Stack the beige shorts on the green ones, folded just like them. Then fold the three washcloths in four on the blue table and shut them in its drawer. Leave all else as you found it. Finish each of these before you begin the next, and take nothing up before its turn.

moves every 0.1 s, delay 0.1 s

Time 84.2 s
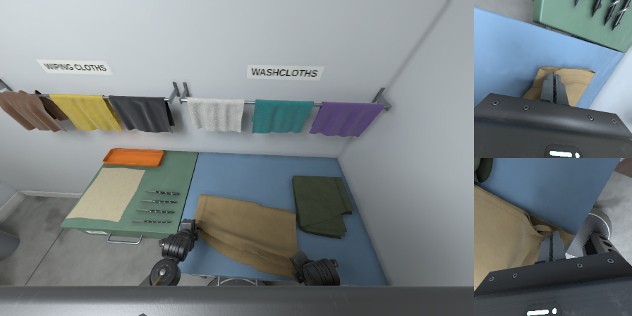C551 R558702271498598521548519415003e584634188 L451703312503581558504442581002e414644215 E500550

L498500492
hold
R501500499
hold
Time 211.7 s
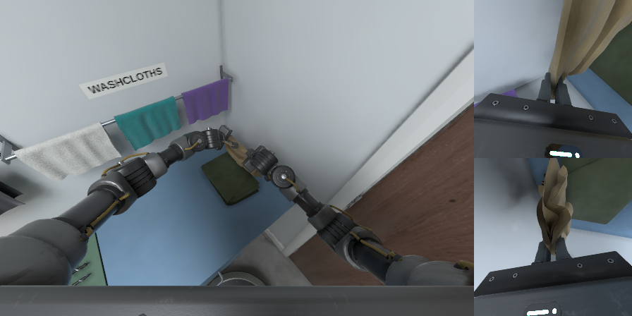C551 R516655378485569571428541444010e575633283 L490655411528562573446573458009e426604313 E500550

R515482511502500498500 L514481512502500498500
R515481511502500498500 L514481511502500498500
R515481510502500498500 L514481511502500498500e513487508
R515481510502500499500 L513482511502500498500
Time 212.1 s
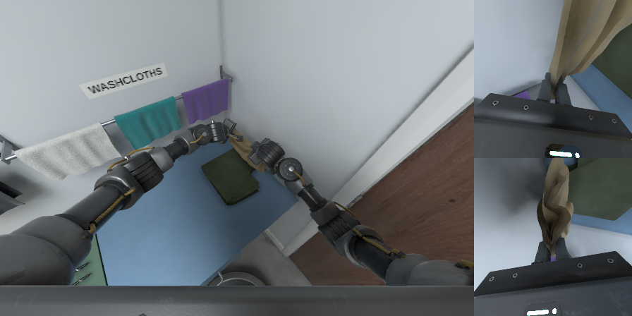C551 R521649383486567572429544445010e576632284 L495648416530560575449576460009e432601316 E500550

R512484508502500499500 L511484509
R509488506 L508488507
R505493503501500499500 L505493504
hold
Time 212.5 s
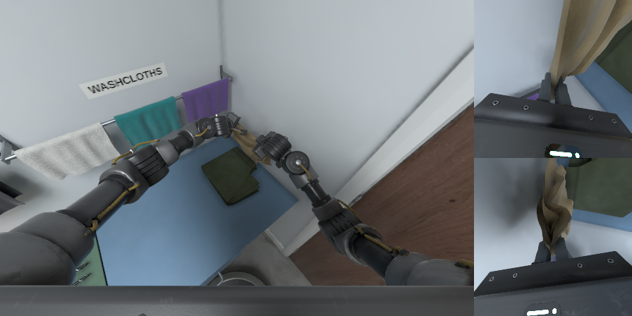C551 R526643386486566574430546446009e576631286 L500643419531558575450577461009e436596318 E500550

L499499500
hold
hold
hold
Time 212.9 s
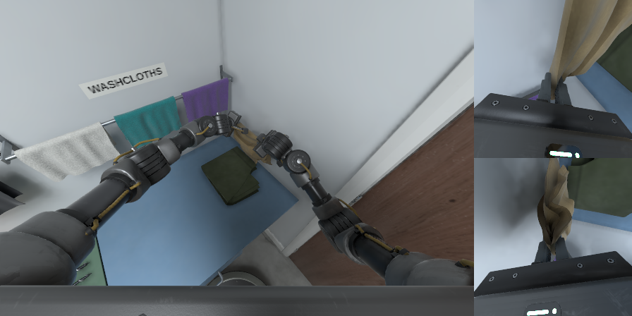C551 R526642387487566574430547446009e576631286 L501642420531558575450577461009e437596318 E500550

hold
hold
hold
hold
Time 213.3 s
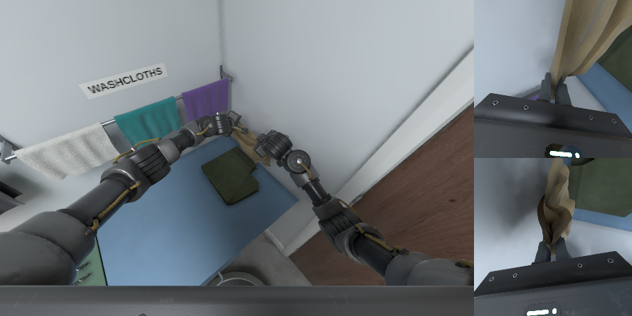C551 R526642387486566574430547446009e576631286 L501642420531558575450577461009e437595318 E500550

hold
hold
hold
hold
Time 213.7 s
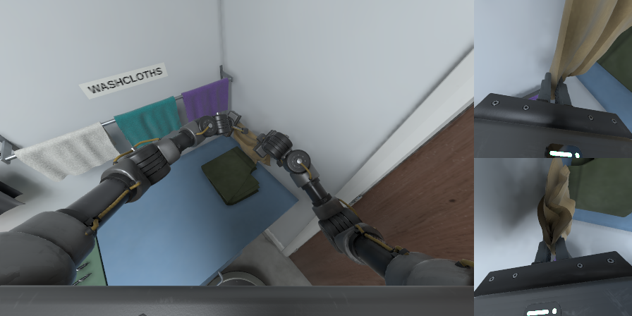C551 R526642387487566574430547446009e576631286 L501642420531558575450577461009e437595318 E500550

hold
hold
hold
hold
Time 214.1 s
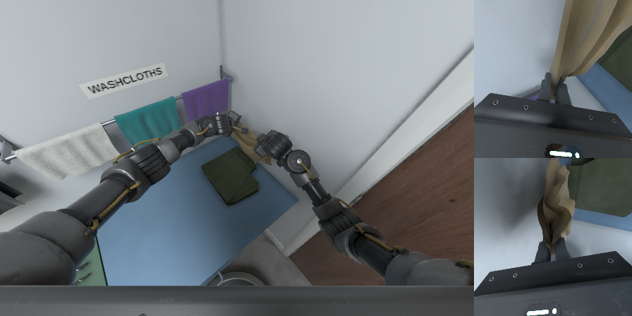C551 R526642387487566574430547446009e576631286 L501642420531558575450577461009e437595318 E500550

hold
R498503497 L496503498
R494506494500500501500 L493507495
R490511491499500501500 L489512492499500501500
R486514489499500502500 L486515490499500502500
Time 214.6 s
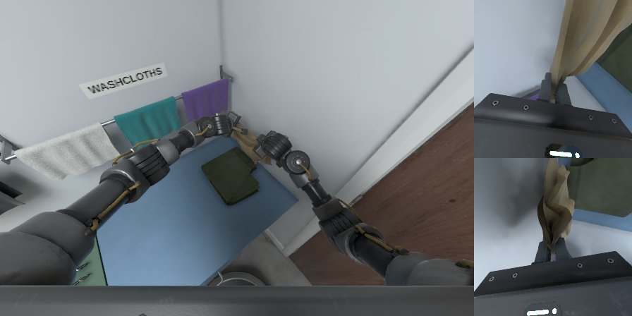C551 R526643386486566574430546446009e576631286 L500643419531558575450577461009e436596318 E500550

R485517488498500502500 L484517489499500502500
R484518488 L483518488499499502500
R484518488498500502500 L484517488498500502500
R485517487498500502500 L485517488498500502500
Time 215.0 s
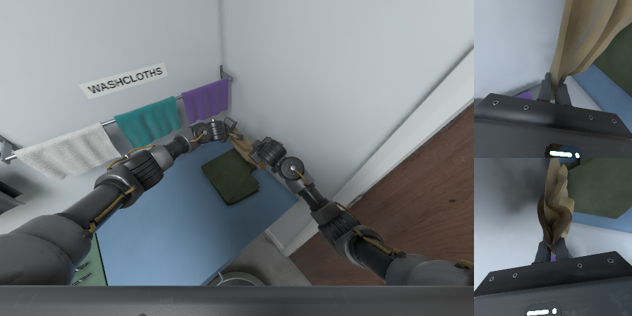C551 R521649382485567573429544445009e576632284 L495649415530560574448575460009e431600316 E500550

R485517487498500502500 L485518488498500502500e486507494
R485517487498500501500 L485517488499500503500e486506495
R485517488498501501500 L484517488499500503500
R485517488497501502500 L485518488498500503500
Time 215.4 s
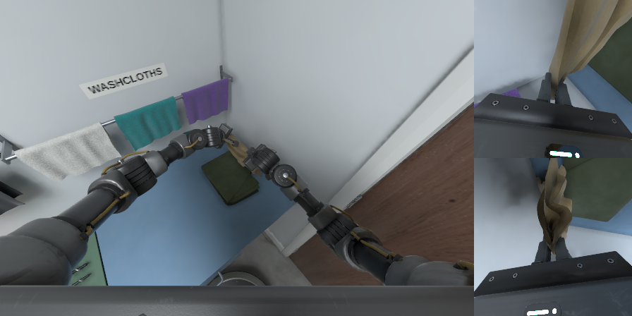C551 R515656378483568571428541444010e575634282 L489655411528563573446573458009e426603314 E500550

R485517488497500502500 L485518489498500502500
R485517488497500501500 L486517489498500502500
R486517488498500500500 L485517488498500503500
R486516488498501501500 L486517488498500503500
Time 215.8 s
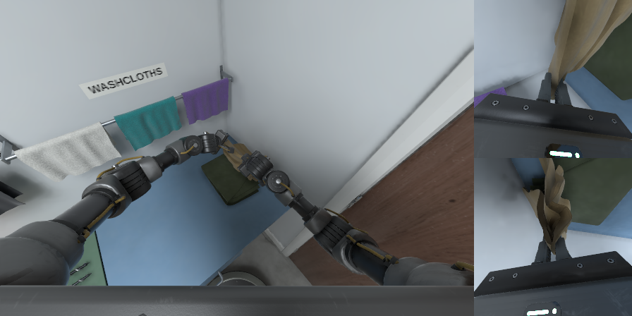C551 R509662374482571568427537443010e572635281 L483662407526565571443570456008e421606311 E500550

R486517488498501501500 L486517489498500503500
R486518488 L486518489497500503500
R486517489498500500500 L486517490497500503500
R486517489498500500500 L487517489497500503500e492502496
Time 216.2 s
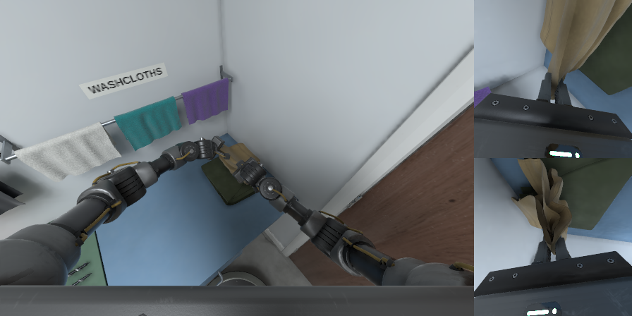C551 R504669370482572567426535443010e570636280 L478669403523569569441566454008e418609308 E500550

R486517489498500500500 L486518489497500503500
R487518489 L486518489497501503500
R487517489499500500500 L487518489497501503500
R487518489498500500500 L487518489
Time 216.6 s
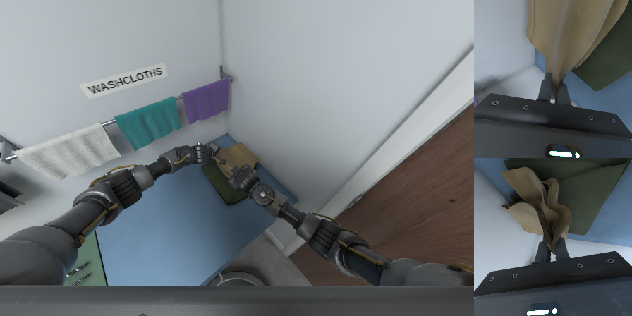C551 R499676366483574565426534442010e567636279 L473675399520572566438562452008e415610307 E500550

R486517489 L486518489498500502500
R487518489 L486518489498500502500
R486517489499501500500 L486518489498500502500
R486518489 L487518489498500502500
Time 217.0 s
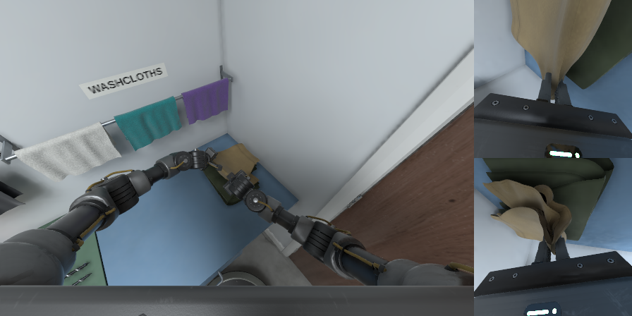C551 R493683362483575564426533442010e563637278 L468682395519574564436559450008e412613304 E500550

R486517489 L487518489
R487517489499500500500 L487518490499500502500e494503495
R489514491 L489515491
R492511493499500499500 L492511494
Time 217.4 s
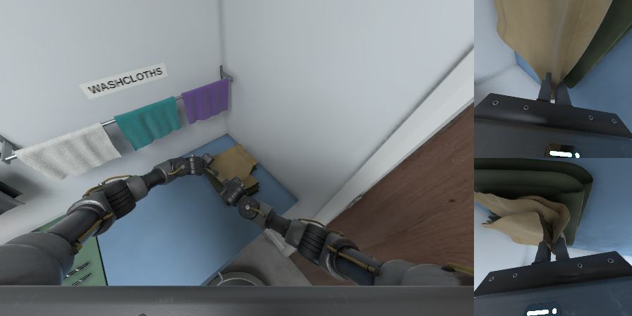C551 R488689358483575564425532442010e558637277 L463689391517576563435556449008e410615301 E500550

R495506496 L496506496
hold
hold
hold
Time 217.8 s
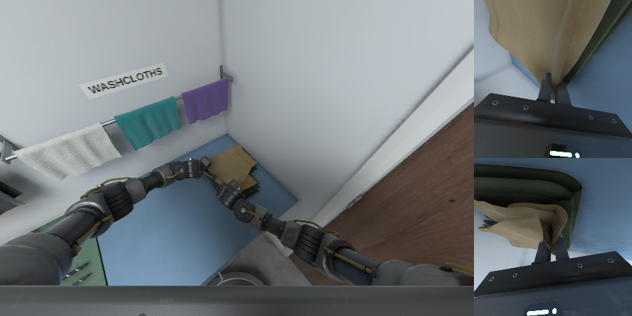C551 R486692357484576563425533442010e556637276 L461692389517576563434556449008e409615301 E500550

R499500499500500501506 L499500499499500501507
R498500498499500502510 L498500498498500501510
R497500497499500502507 L497500498498500502509
R497499497498500502510 L496500497497500503512
R496499497499500502500 L497499497497500505500
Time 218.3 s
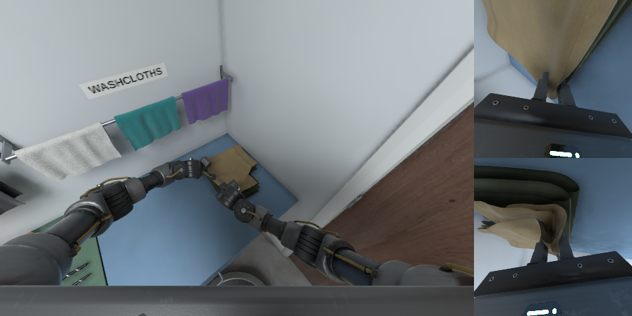C551 R486692356483576563425531442020e556637276 L460692389516577561434554448017e409615301 E500550

R496499497498500502523 L496499497497500505521
R496499497498500502500 L497499497497500505500
R496499497498500502511 L495499497496500505512
R496499496 L496498497496500505500
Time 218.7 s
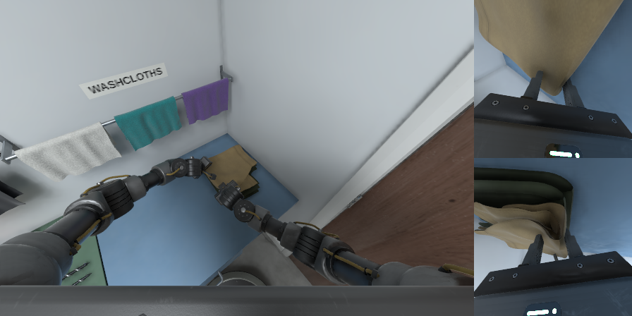C551 R484692355481577561424528441040e555638275 L458692388511580558431548447039e409614302 E500550

R495499496499500502511 L496498496496500505511
R495498496498500501500 L496498496496500505500
R495498496498500501512 L496498496496500505511
R496497496498500501500 L495498496496500506500
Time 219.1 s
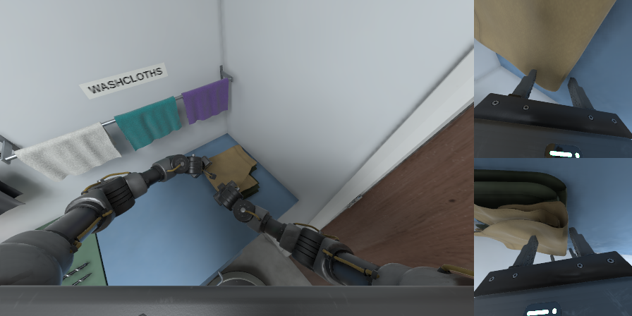C551 R482692354479578560424525441062e554638274 L457692386506584554428541444063e410613303 E500550

R497498496498500501505 L496498496495500506506
R497498497 L497498497496500505500
R498499498499500501500 L498499498497500503500
R499499499
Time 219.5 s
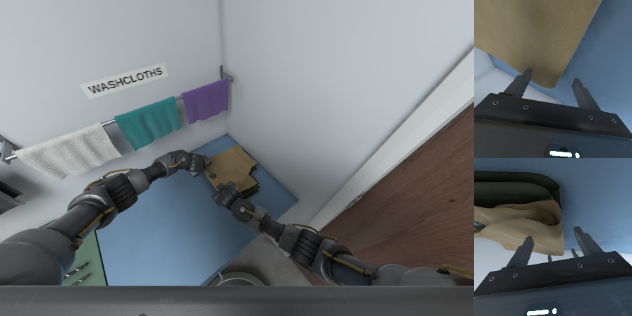C551 R481691352479579558423523440080e553638273 L455691385500587550425533442080e412611305 E500550

hold
hold
R500500500
hold
R499496498500500500496 L499496498500499499495
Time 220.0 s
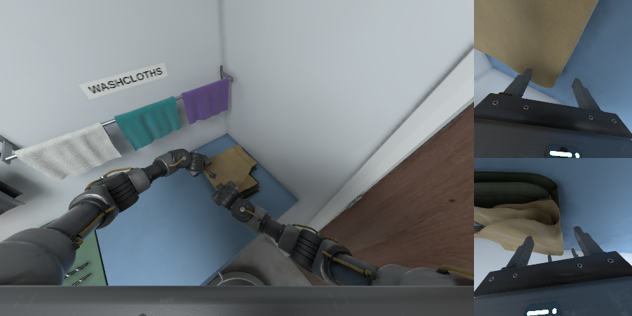C551 R481691352478579557423522440080e553639273 L455691385499587549425531442080e413611305 E500550

R497490496500500502500 L497489496501499498500
R497480494500501503490 L495478492502500497490e476496494
R500471492499503505500 L494469488504503497500e466494491
R503463491500505506496 L494462484506505497496e461493489
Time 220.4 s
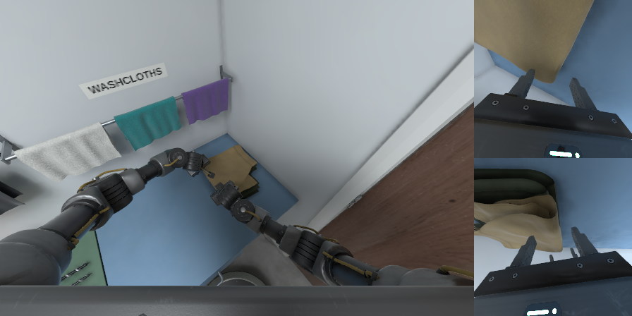C551 R480686350476578558422520441070e554639272 L454686383501587550426534442070e408611304 E500550

R507462490502506507500 L495461482507506498500e462494486
R511461491504507507500 L497461480508506498497e464493485
R515462490505508507500 L500462480509506499500
R517462490506509507495 L501462478510507499500
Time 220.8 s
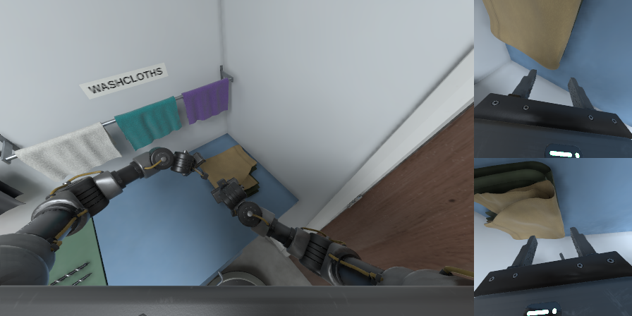C551 R483671347474574562416514448066e560640271 L452671376507581558423541452063e395609300 E500550

R517462488507509508500e533483534 L502462477510507498500
R516466489507509507500e528476543 L501466479509506498497
R514474491506507506500e519472544 L501473484507504498500
R510484495503505504500e509476534 L501482490505503499500
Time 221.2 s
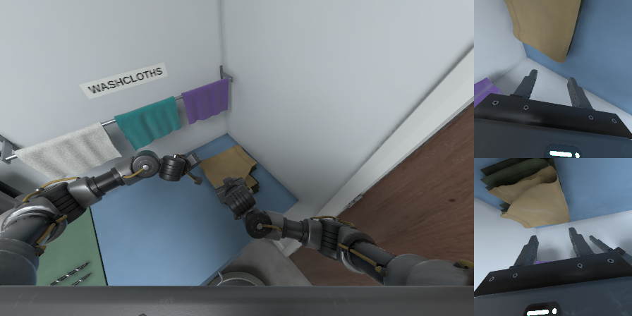C551 R489657343475566570410510458061e571635281 L453658368514573566420548463060e383606294 E500550

R505492499e503486519
Re500495507
hold
hold
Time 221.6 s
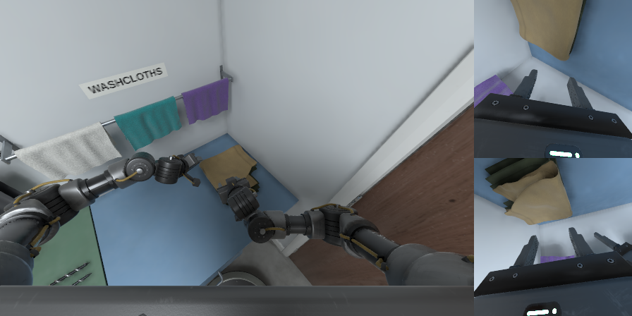C551 R491654342475564572408508462061e573629289 L453654366515571568420550466060e380605292 E500550

B500500501
B500500509
B500500523
L499499499 B500500540
R498500499 L497499499 B500500554
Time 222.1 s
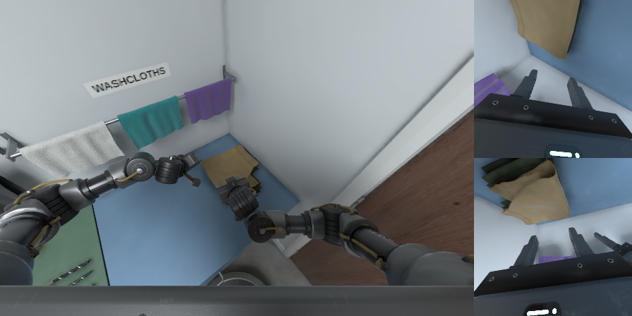C551 R490654342475564572408508462061e573629289 L453654366515571568420549466060e379605291 E500550

B500500565
R498500499 B501500571
L499500499500499500500 B501500573
B501500572
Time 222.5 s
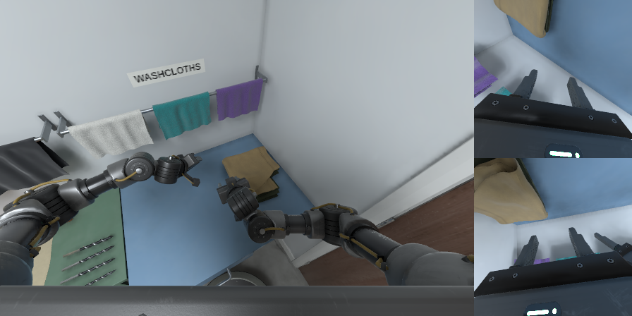C551 R491655342475564572408508461061e574629290 L452654366515571568420550466060e380605291 E500550

B501500566
B501500555
L502500500 B501500541
B501500525
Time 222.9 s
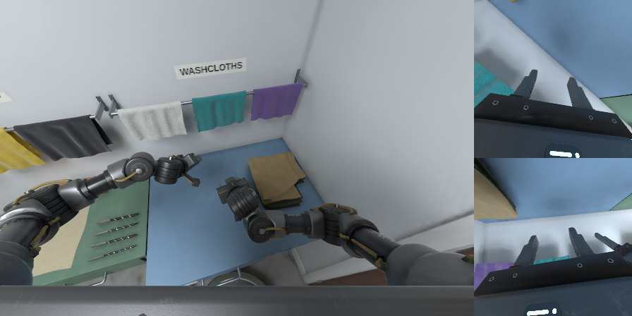C551 R491655342476564572408508462061e573629290 L452654366515571569420550466060e380605291 E500550

R502500500 B501500511
R503500501 L503499501500501500500 B502500513
B503500526
L499500500500500500500 B505500544
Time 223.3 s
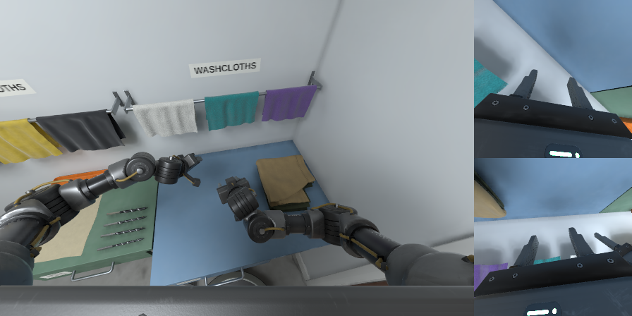C551 R490655342475564572408508462061e573629290 L453654366515571568420550466060e380605292 E500550

R497500499 B506500558
R496500499 L496501499 B507500568
B507500574
L499499499 B508500575
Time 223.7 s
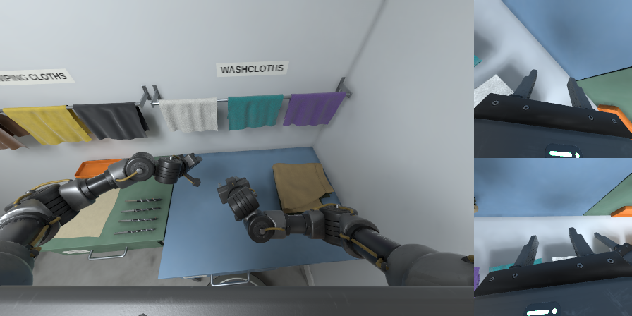C551 R491655341475564572408508461061e573629289 L453654366515571568420550466060e380605291 E500550

B508500573
B507500567
L501500500 B506500558
L501500500 B505500543
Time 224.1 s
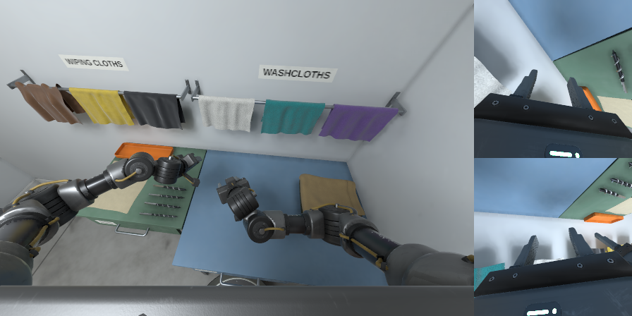C551 R490655342475564572408508462061e573629290 L452654366515571568420550466060e379605291 E500550

B503500526
R503499500 L503500500
L504499500
hold
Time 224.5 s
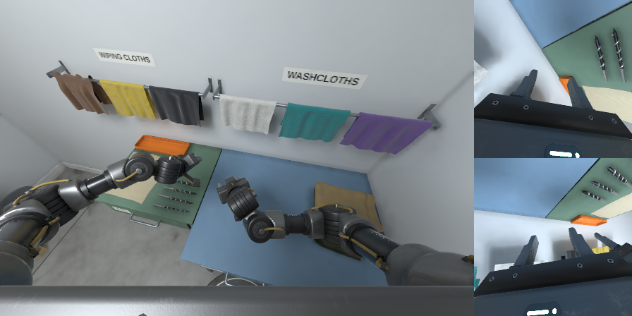C551 R491655342476565572408508462061e574629290 L453654366515571568420550466060e380605291 E500550

hold
hold
hold
hold
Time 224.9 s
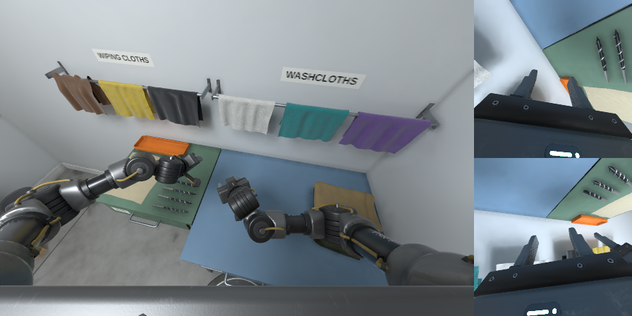C551 R491654342475564572408508462061e573629290 L453654366515571568420550466060e380605292 E500550

hold
R500497505503499500500 L507499502501504501500
R499493511506498499500 L514499505502508501500
R499489518509497497500 L523499508504513502500
